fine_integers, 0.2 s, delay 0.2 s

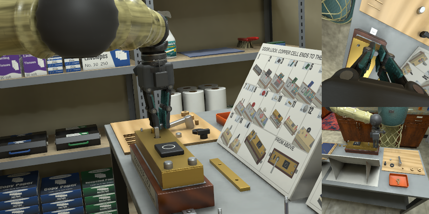R 639 -85 103, 0 0 -100, 98 20 0, 13. Camera 509 -1206 381, 12 97 -21, 99 -14 -8
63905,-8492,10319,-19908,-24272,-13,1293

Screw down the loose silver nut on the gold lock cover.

63922,-8529,10390,-27997,-14193,-27,0
